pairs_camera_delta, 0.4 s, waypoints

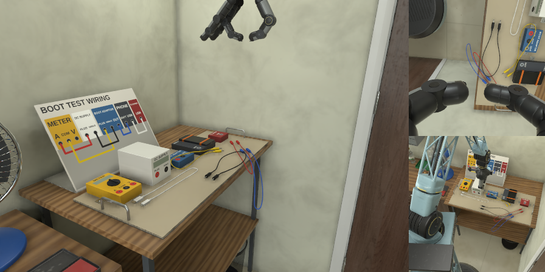R 121 -280 813, 0 94 35, -88 -16 44, 17, tips 0 -22 157, 30 121 160, 0 19 160, -30 121 160. Base. Camera 452, 0 -95 -32

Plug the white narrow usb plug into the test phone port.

position x=-28 y=+1 z=-27 rotation rx=-0.9 ry=+4.2 rz=+2.2 thumb thumb_x=+0 thumb_y=+0 thumb_z=+0 index index_x=+0 index_y=+4 index_z=-4 middle middle_x=+0 middle_y=+0 middle_z=+0 ring ring_x=+0 ring_y=+4 ring_z=-4 | base forward=+0 left=+0 turn_left=+0.0
